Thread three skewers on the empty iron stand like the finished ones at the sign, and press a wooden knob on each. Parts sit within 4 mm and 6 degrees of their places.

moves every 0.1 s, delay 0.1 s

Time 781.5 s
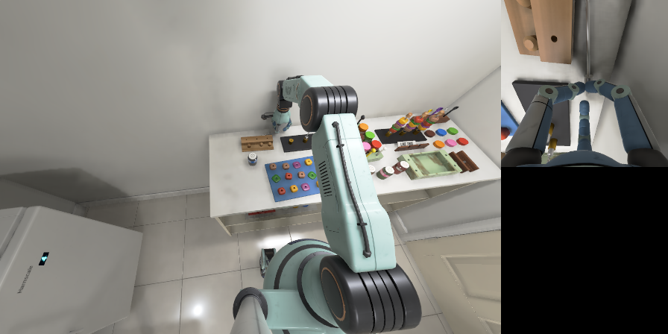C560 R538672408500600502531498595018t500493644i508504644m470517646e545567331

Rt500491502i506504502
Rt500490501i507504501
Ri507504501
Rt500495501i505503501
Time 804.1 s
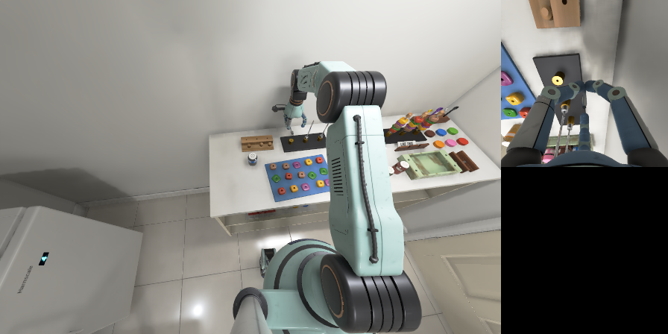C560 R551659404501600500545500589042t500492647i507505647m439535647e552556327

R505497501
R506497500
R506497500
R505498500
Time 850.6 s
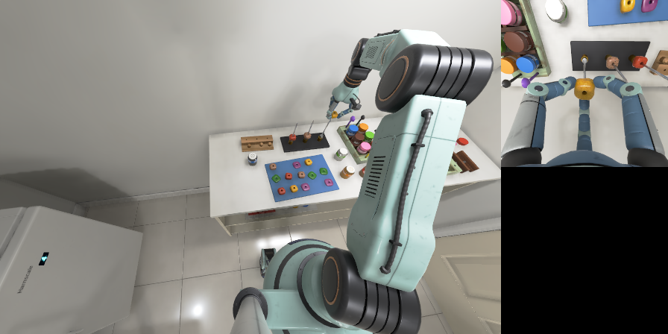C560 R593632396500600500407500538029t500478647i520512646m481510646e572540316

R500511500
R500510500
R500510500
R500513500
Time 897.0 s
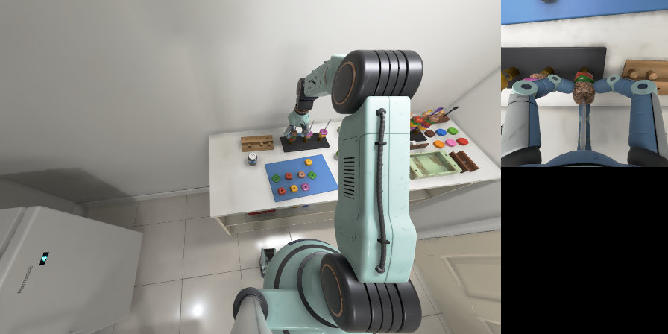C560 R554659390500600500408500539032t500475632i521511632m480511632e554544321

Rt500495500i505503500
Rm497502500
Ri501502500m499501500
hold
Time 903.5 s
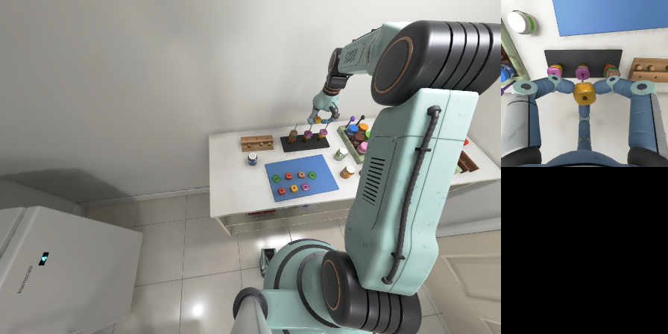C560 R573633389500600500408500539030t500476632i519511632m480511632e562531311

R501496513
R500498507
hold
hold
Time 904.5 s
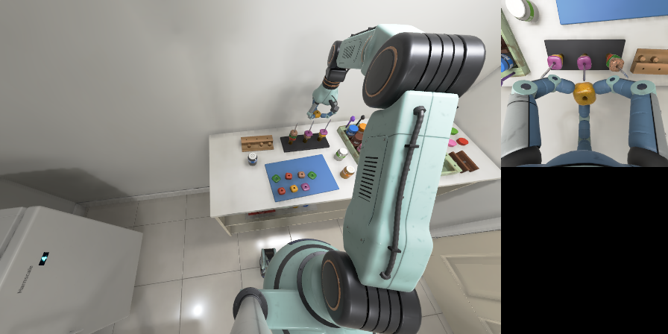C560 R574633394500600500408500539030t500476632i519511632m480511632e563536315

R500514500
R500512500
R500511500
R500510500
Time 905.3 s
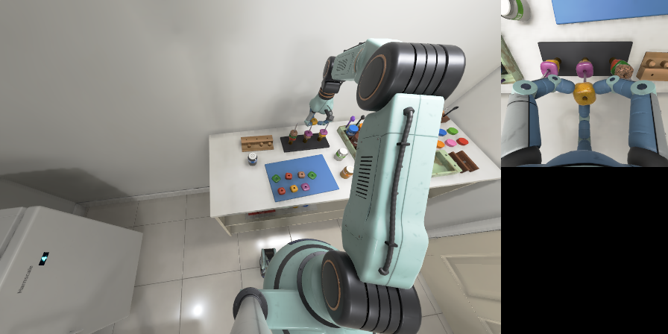C560 R574644394500600500408500539030t500476632i519511632m480511632e563540318

R500530498
R500528498
R500521498
R500514498
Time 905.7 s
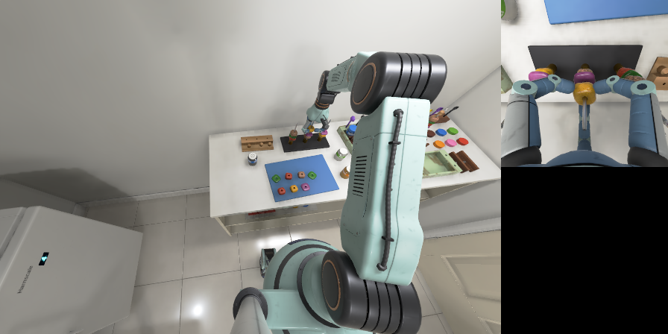C560 R574656393500600500408500539030t500476632i519511632m480511632e564545321

R500508499
R500504500
hold
Rt500503499i497497499m505499499
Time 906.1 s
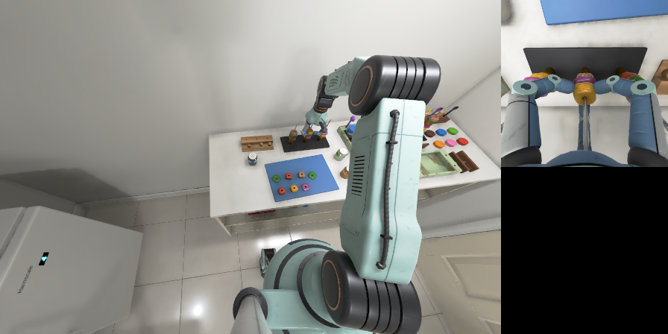C560 R574659393500600500408500539030t500476632i519511632m480511632e564547322

hold
Rt500502499i497498499m503499499
Rt500501499i498500499m501499499
Rt500499500i500501500m498500500
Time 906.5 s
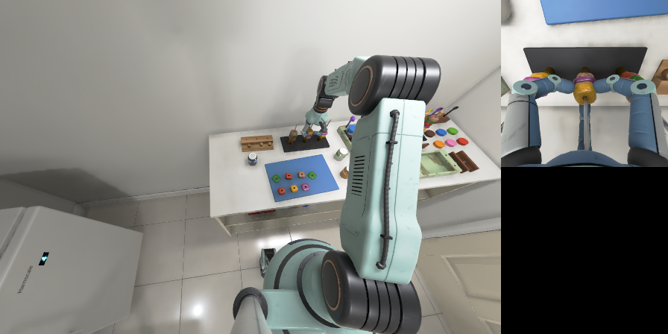C560 R574659393500600500408500539030t500476632i520511633m481512633e564547322

Rt500496500i502502500m497501500
Rt500494500i504503499m495502499
Rt500494500i506504499m494503499
Rt500497500i505503500m495503500
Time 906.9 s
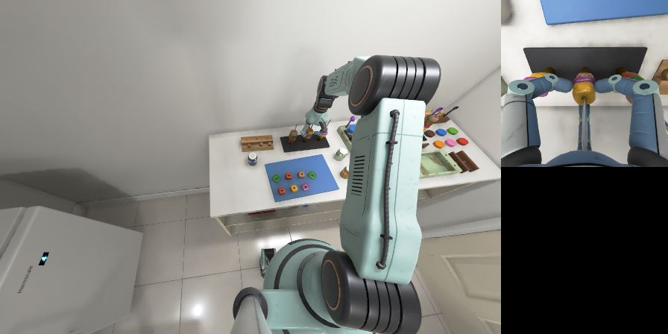C560 R574659393500600500408500539038t500471632i522513632m477513632e564547322

Rt500499501
Rm499501501
hold
R500498500
R500490500
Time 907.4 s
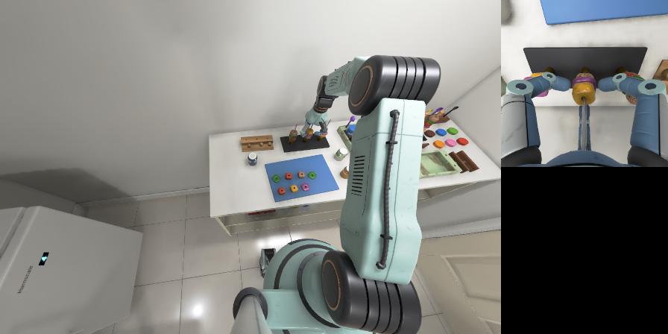C560 R574659393500600500408500539045t500469633i526515632m473515633e564547322

R500481499
R500470498
R498462496
R494457489
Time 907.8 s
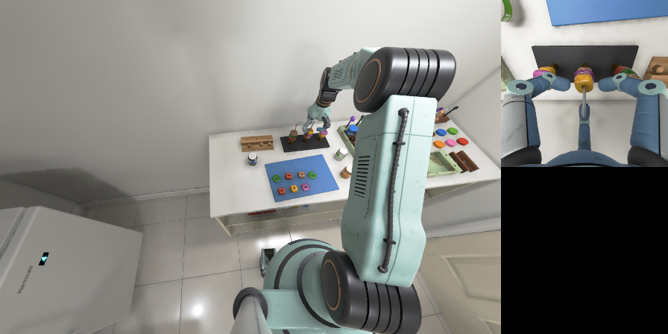C560 R574649393500600500408500539045t500469633i526515632m473515633e563542319

R490461481
R484483469500501500500
R479509460
R477524458499501500500
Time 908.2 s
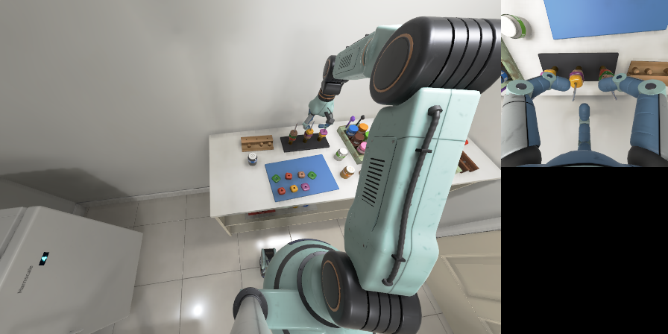C560 R568638382500600501408500539045t500469633i526515632m473515633e561530310

R477529459499501501500
R478531459
R478531460499501500500
R478531459
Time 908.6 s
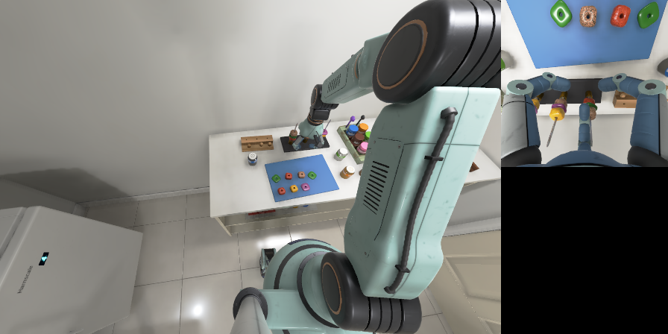C560 R559651364500600500409500541045t500469633i526515632m473515633e556524305

R478531460500501500500
R480529463
R483525467500501501500
R486520473
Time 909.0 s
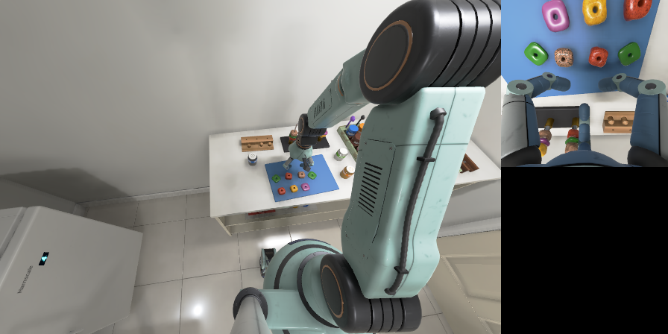C560 R550663348500600500409500542045t500469633i526515632m473515633e552524305

R489516479
R492511486
R496506492
hold
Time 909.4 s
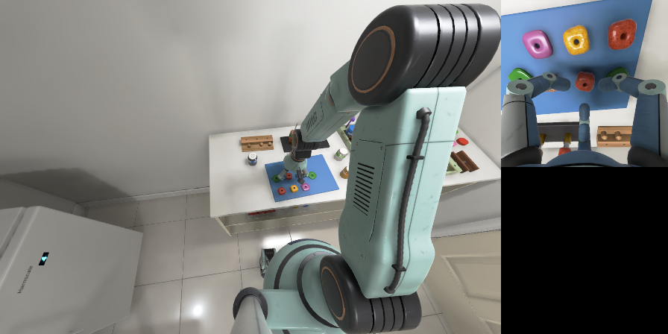C560 R545669340500600500409499542045t500469633i526515632m473515633e549526306

hold
hold
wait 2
R500505501500501499500
R499510501
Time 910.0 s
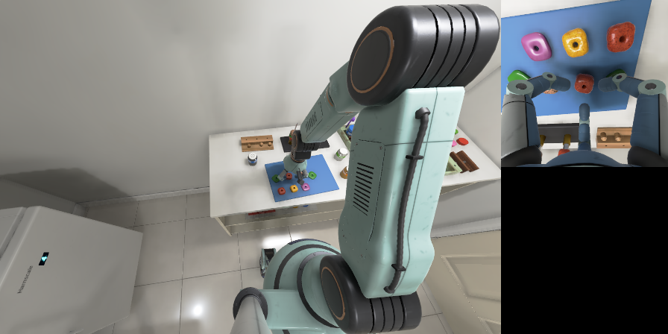C560 R545670339499600500409499542045t500469633i526515632m473515633e549526306

R499515501
R500516501
R500512501
R500507500
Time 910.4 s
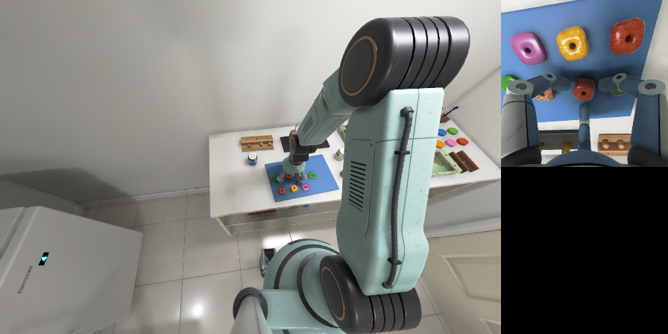C560 R545675340500600500410500543045t500469633i526515632m473515633e548530311

hold
hold
R500500500499501500500
hold
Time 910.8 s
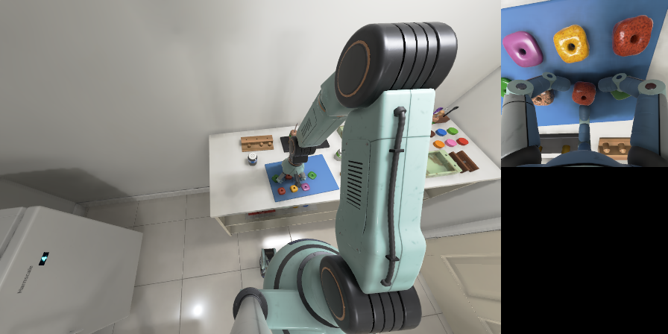C560 R545677340500600500410500543045t500469633i526515632m473515633e548532312

R500500500500500500500
hold
hold
Rt500503500i496498501m505497500
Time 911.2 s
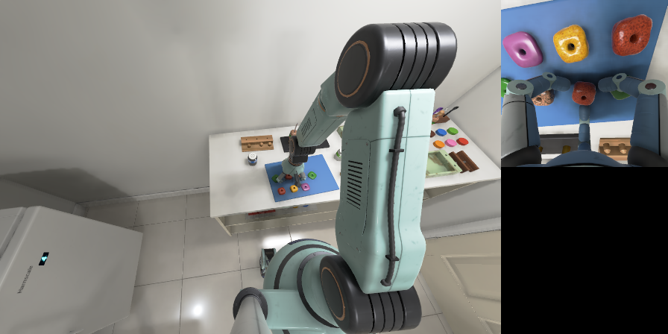C560 R545677340500600500410500543045t500469633i526515632m473515633e548532312

hold
Rt500505500i496498500
Rt500506500i495497500m505497500
Ri495497500m505497500
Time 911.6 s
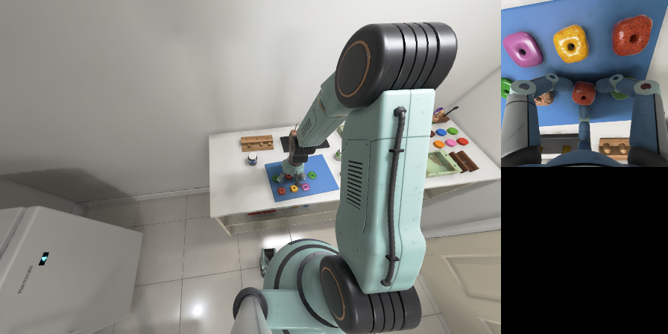C560 R545677340500600500410500543036t500473633i523513633m478513633e548532312

Rt500504500i495497500
Rt500499499i499499499m501499499
Rt500501498i496498497m504498497
Rt500502497i495497496m505498496
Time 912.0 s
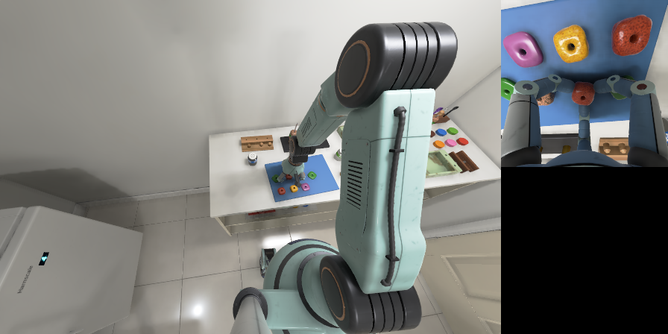C560 R545677340500600500410500543031t500475633i520512633m480511633e548532312

Rt500504498m505497497
R500498500t500502499i497498499m503498499
R500494500t500502500
R502487502
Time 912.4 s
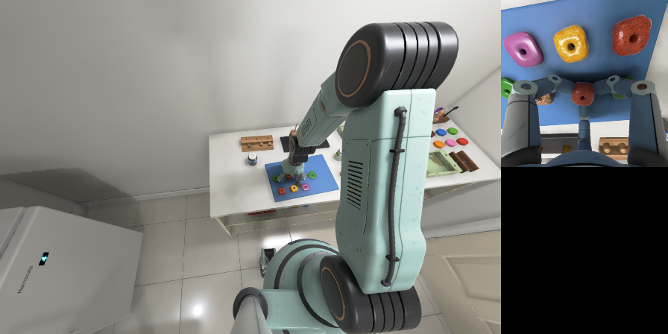C560 R545676340500600500410500543029t500476632i520511632m482510632e548532312

R505480506
R511476513
R519474522500499500500
R525474528
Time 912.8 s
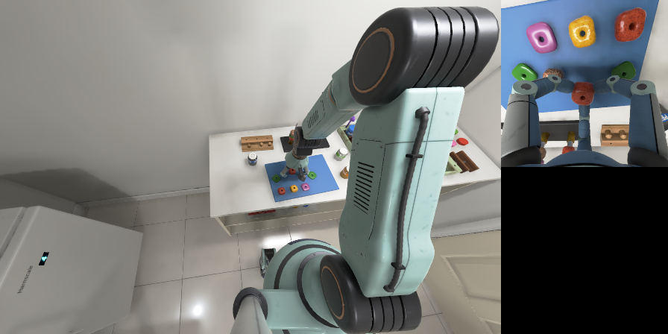C560 R549668344500600500410500543030t500475632i520511633m482510632e550527307

R527474532500499500500
R528473533
R528473533500499500500
R529473534
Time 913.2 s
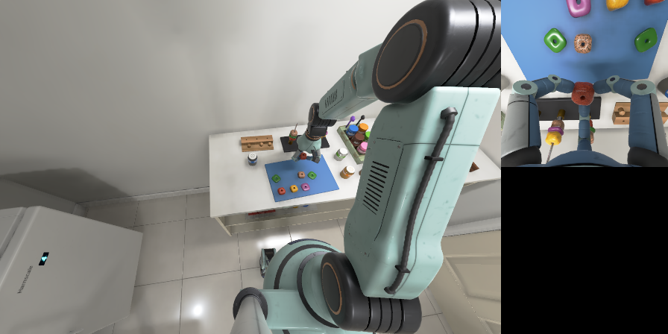C560 R560656357500600500409500542030t500475632i520511633m482510632e556524305

R529474534500499499500
R529475534500499499500
R529476534
R529477535501499500500
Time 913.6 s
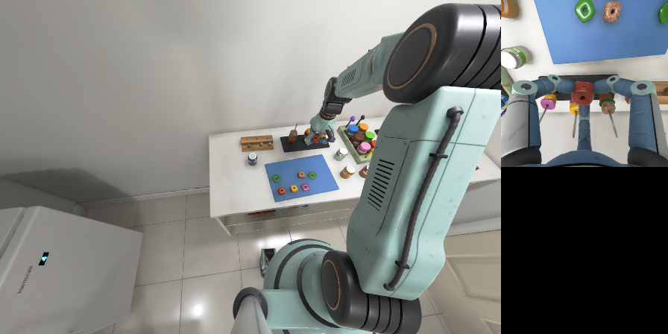C560 R573645372500600499409500540030t500475632i520511633m482510632e561526306

R530478536
R529480534500499500500i498497498m502498499
R527483531500499500500
R524486527
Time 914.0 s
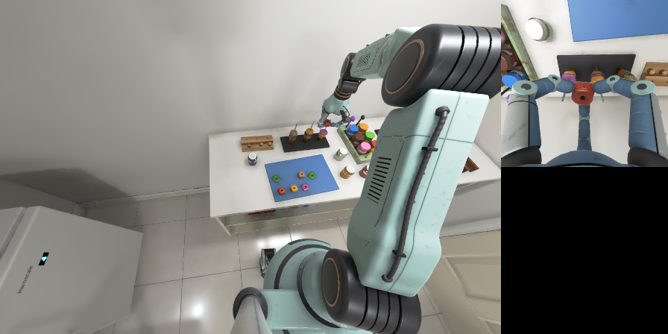C560 R585636387500600499408500539030t500475633i520511632m481510632e567532311

R519490522501499499500
R513493515t500503498i497498499m502498499
R507496509
R503498505m502497499
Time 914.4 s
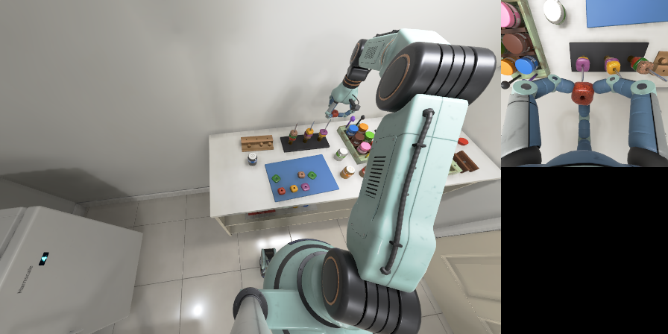C560 R593632395500600500408500538029t500476632i520511632m481510632e571539316

R501499502
Rm502498499
Rt500503499
hold
hold
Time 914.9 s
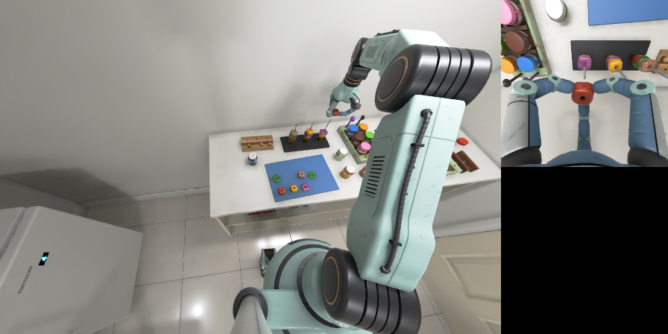C560 R593631396500600500408500538029t500476632i520511633m481510632e572540316

R500506499
R499512498
R499515499
R499514500
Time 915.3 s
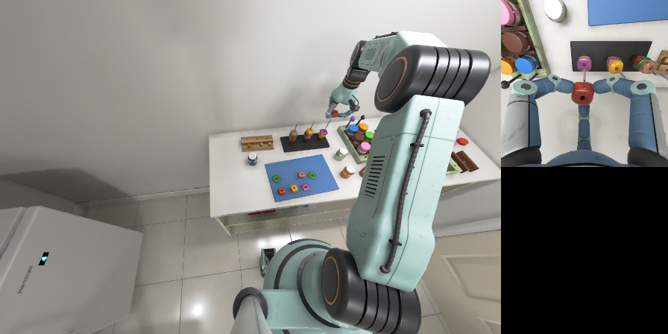C560 R593634396500600500408500538029t500475632i520511633m481510632e572541317

R500513500
R500511500
R500510500
R500510500
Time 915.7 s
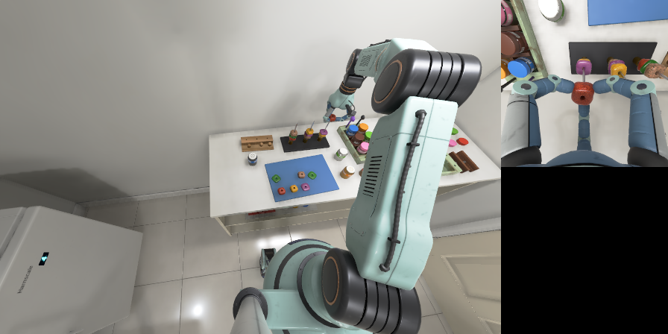C560 R593639396500600500408500538029t500476632i520511633m481510632e572543318

R500514500
R500519500
R500525500
R500530500
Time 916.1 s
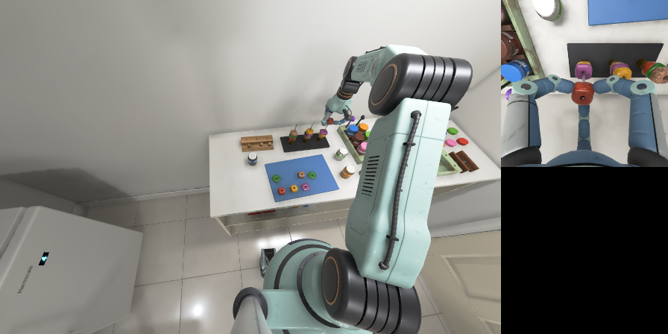C560 R593646396500600500408500538029t500476632i520511633m481510632e572546320

R500528500
R500522500
R500514500
R500508500
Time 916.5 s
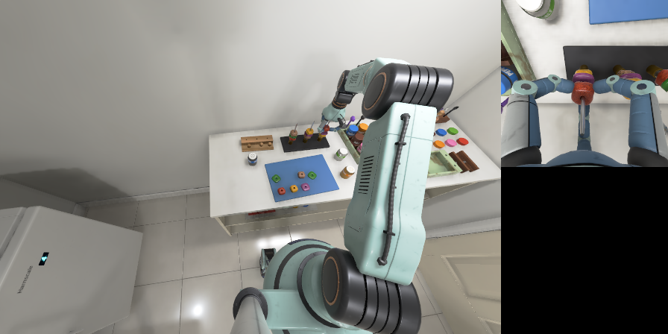C560 R593657396500600500408500538029t500476632i520511633m481510632e573551322

R500503500
R500501500
hold
hold
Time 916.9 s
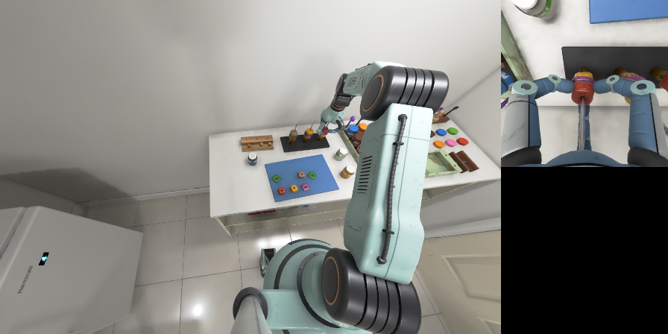C560 R593659396500600500408500538029t500476632i520511633m481510632e573552323

Rt500502499i498498499m501499499
Rt500501500i499499500m501499500
Rt500499500i501501500m499501500
Rt500497500i503502500m497502500
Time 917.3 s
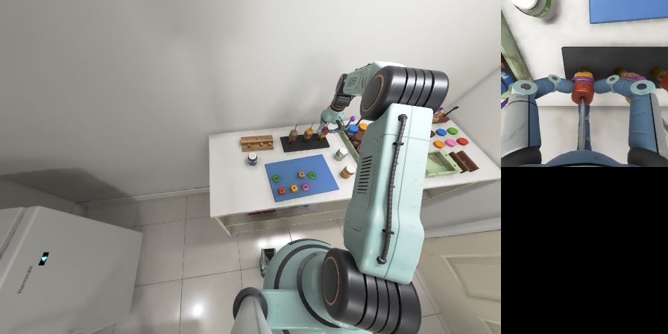C560 R593659396500600500408500538030t500475632i520511633m481510633e573552323

Rt500495500i505503500m495503500
Rt500492501i507504500m492505500
Rt500496500m494504500
hold
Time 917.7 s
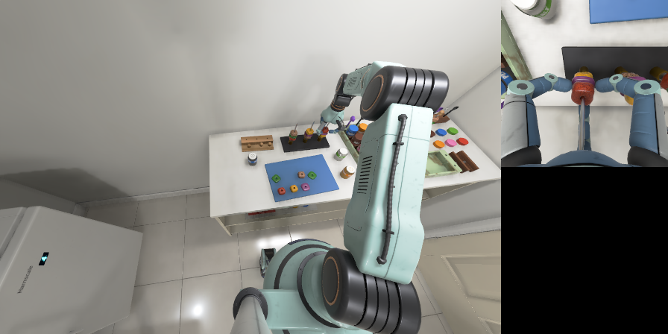C560 R593659396500600500408500538040t500470633i524514633m476513633e573552323

Ri501501500
hold
R500498500
R500490500
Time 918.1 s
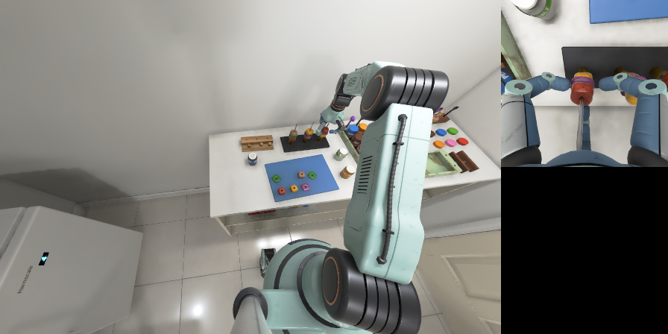C560 R593659396500600500408500538047t500468633i527516633m473515633e573552323

R500481499
R499470497500499500500
R498462495500498500500
R495457490499495500500
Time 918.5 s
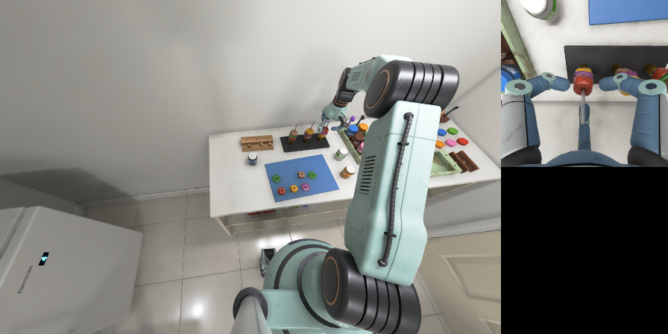C560 R593651395500600501407500538047t500468633i527516633m473516633e573547320

R492459483499491500500
R487481469500489500500
R483505458500489501500
R481520454499489501500
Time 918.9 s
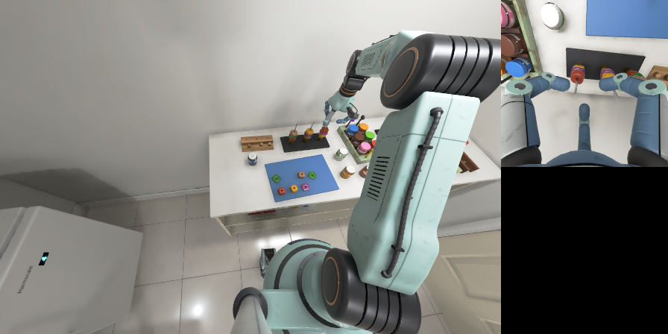C560 R589637387501600501404500527047t500468633i527516633m473516633e570534312

R481525455499489500500
R480526455499489500500
R480526454499489500500
R481526454500489500500
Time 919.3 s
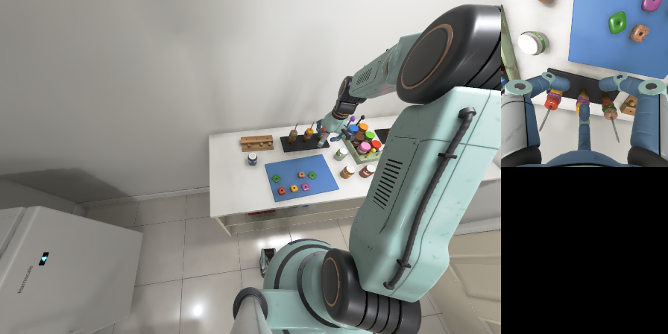C560 R581646368500600500401500511047t500468633i527516633m473516633e566525304

R481526455500489500500
R481527455499489500500
R481526457499489500500
R483524459499490500500
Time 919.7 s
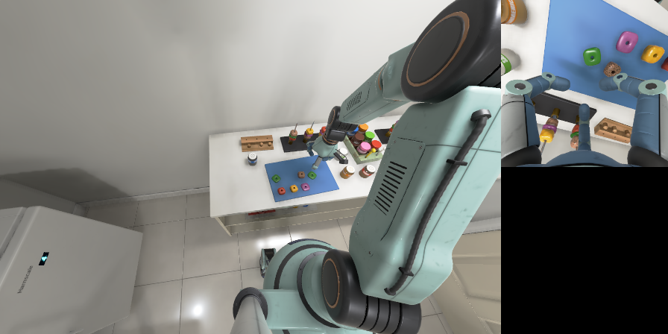C560 R572658348500600500400500494047t500468633i527516633m473516633e563522301

R485521462499491501500
R487517469500492501500
R490513477500494500500
R494509486
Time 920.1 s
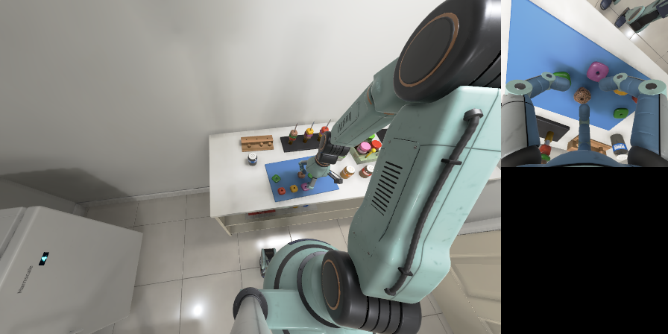C560 R566667332500600500402500480047t500468633i527516633m473516633e561522302

R497505492499498500500
hold
hold
R500500500
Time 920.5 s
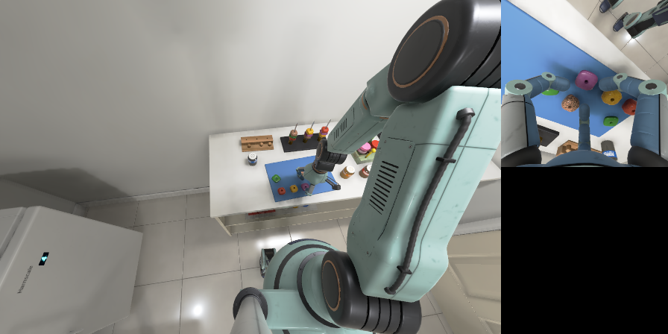C560 R564670327500600499403500476047t500468633i527516633m473516633e560523303

hold
hold
R499506499501500500500
R498513498
R499518498
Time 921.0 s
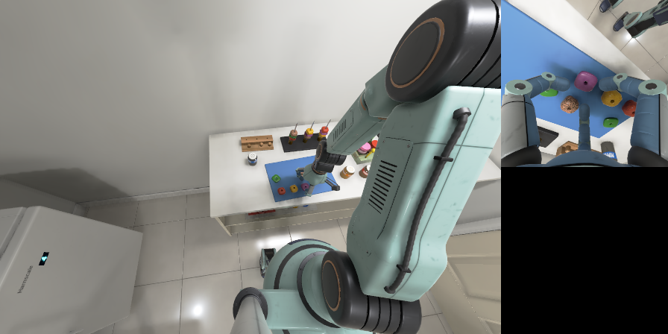C560 R564671327500600500403500476047t500468633i527516633m473516633e560524304

R500520499500501500500
R500515500
R500508500
R500503500
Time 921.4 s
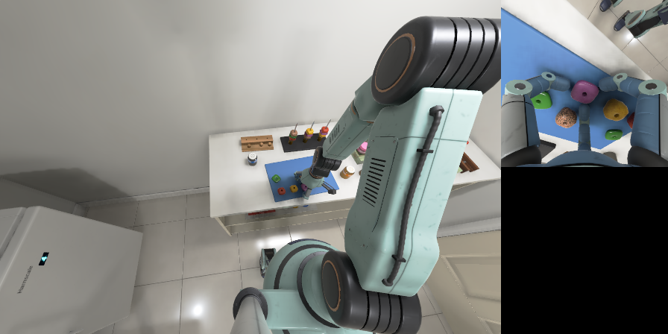C560 R564678327500600500403500477047t500468633i527516632m473515632e561530309

hold
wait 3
Rt500504500i496498500m504498500
hold
hold
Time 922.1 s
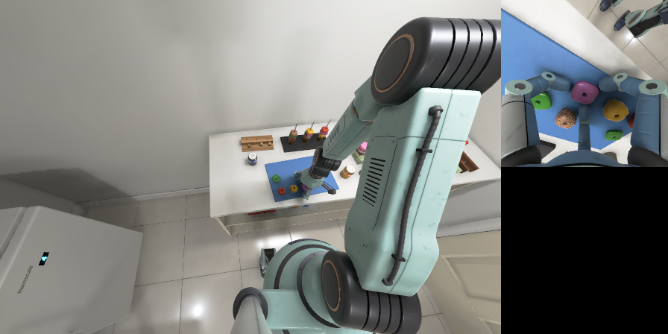C560 R564678327500600500403500477046t500469632i527516632m473515632e561530310

R500502500t500506501i496498501m504498501
Rm504498501
Ri496498501
Rt500499500i496497500m504498500
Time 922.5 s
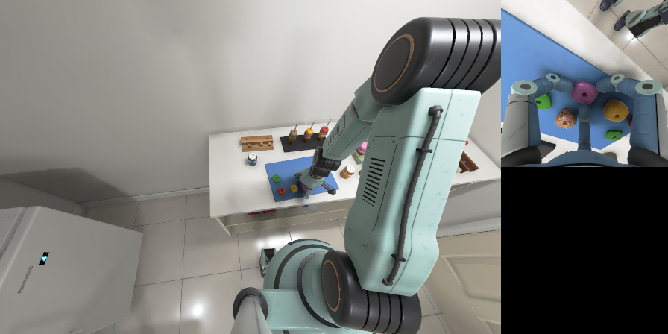C560 R564678327500600500403500477037t500475633i524514632m477513633e561530310

Rt500499499i498499499m502499499
Rt500502498i496498498m505497498
Rm505498498
R500499500
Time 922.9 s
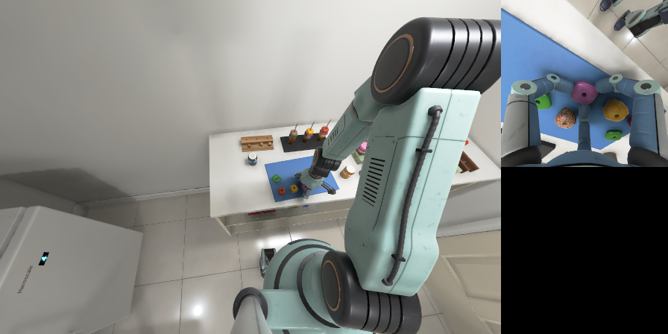C560 R564678327500600500403500477035t500475632i523513632m478512632e561530310

R500495500
R500487503500501500500
R499480508500503500500i496498498m504498498
R497474518500506500500
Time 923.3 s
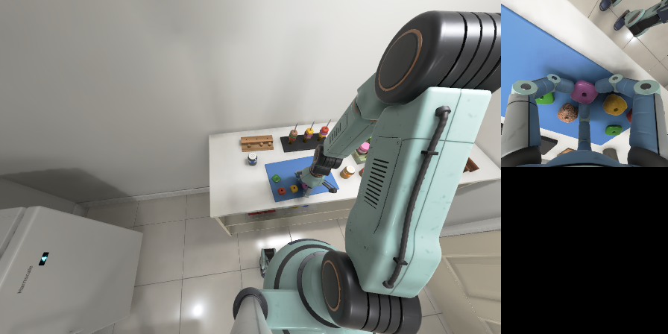C560 R563675328500600500402500478035t500475632i523513632m478512632e561528308

R495471529500509500500
R494470537500511500500
R493470542500512500500
R494469545500512500500
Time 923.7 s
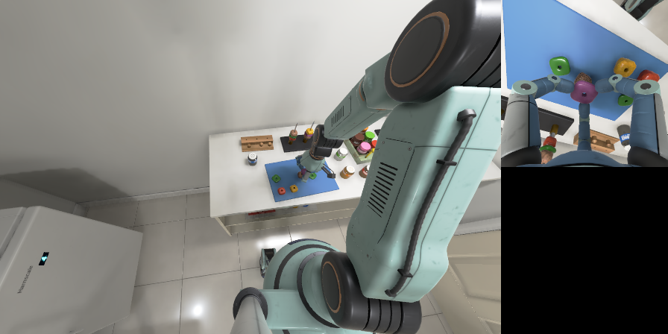C560 R561662341500600500400500492034t500475632i522512632m478512632e558522302

R493469545500512500500
R493470545500512500500
R493470545501512500500
R493471545501512501500
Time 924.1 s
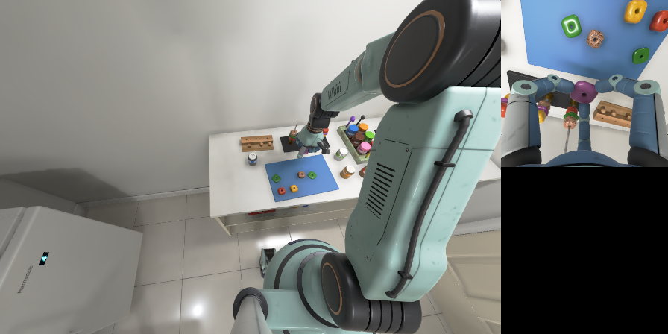C560 R558649361501600500401501510034t500475632i522512632m478512632e556521301

R493472546500512501500
R493474545500512500500
R493477543500511500500
R494482536501509500500
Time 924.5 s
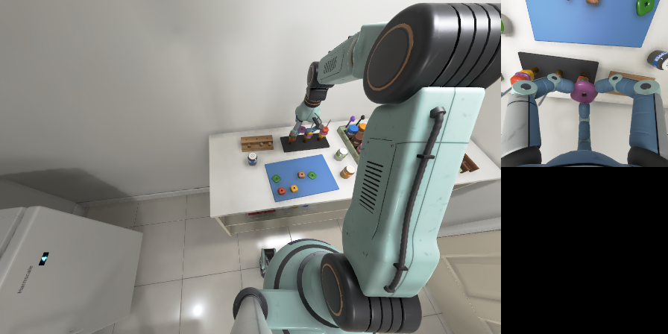C560 R555637380500600500404500528034t500475632i522512632m478512632e554526306

R496487528501507500500
R497491520501505500500
R498495513500503500500
R499497507
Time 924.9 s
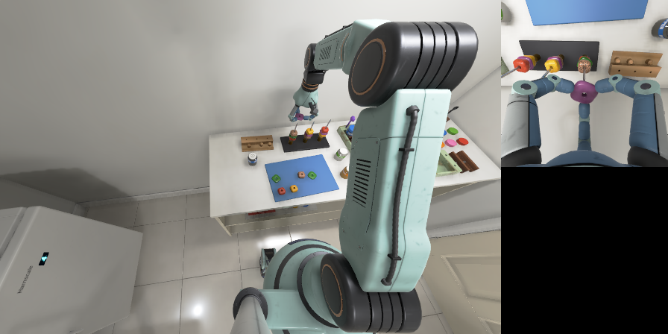C560 R554632391500600500407500537034t500475632i522512632m478512632e553531312

Rm504497498
R500500500501500500500
hold
hold
